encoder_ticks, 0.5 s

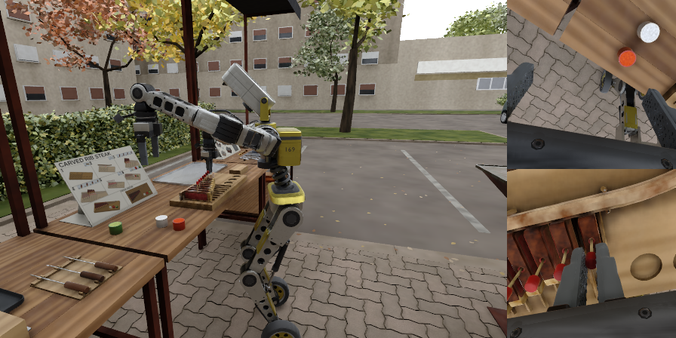R joints 80 46 -79 128 -96 99 100, 341 -152 119, 4 -4 -100, -33 -94 3, 11. L joints 121 58 -98 71 -80 113 -166, 464 419 322, 0 0 -100, 0 -100 0, 110. Torso joints 395. Base. Camera 152 1340 518, -4 -97 -26, -100 4 -1
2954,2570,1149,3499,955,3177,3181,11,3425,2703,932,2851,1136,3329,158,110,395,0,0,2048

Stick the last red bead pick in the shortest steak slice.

2953,2570,1148,3500,953,3176,3182,22,3425,2703,933,2851,1136,3329,158,110,395,0,0,2048
